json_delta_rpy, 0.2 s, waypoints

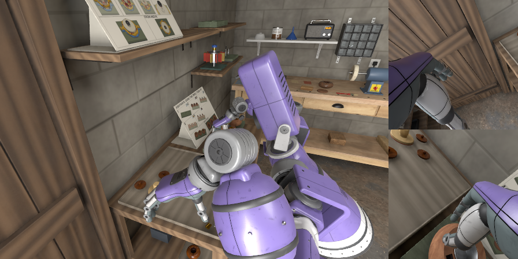R 357 -378 963, 1 0 -100, 98 20 1, 14, tips 15 27 124, 15 68 126, 6 44 74, -10 40 66. L 370 350 1202, 0 0 -100, -100 0 0, 96, tips 15 12 123, 21 -106 124, 4 -106 125, -13 -107 122. Base. Camera 259 653 1592, 20 -85 -49, -98 -22 -2

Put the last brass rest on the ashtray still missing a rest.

{"right": {"position": {"x": 1.9, "y": 34.2, "z": -3.7}, "rotation": {"roll": 0.5, "pitch": 0.0, "yaw": 9.3}, "thumb": {"thumb_x": -0.2, "thumb_y": -0.3, "thumb_z": 0.0}, "index": {"index_x": -0.2, "index_y": -0.4, "index_z": -0.1}, "middle": {"middle_x": -0.4, "middle_y": 0.2, "middle_z": -0.3}, "ring": {"ring_x": 0.0, "ring_y": 0.4, "ring_z": 0.2}}, "left": {"position": {"x": 0.0, "y": 0.0, "z": 0.2}}, "base": {"forward": -0.1, "left": 0.0, "turn_left": 0.0}}
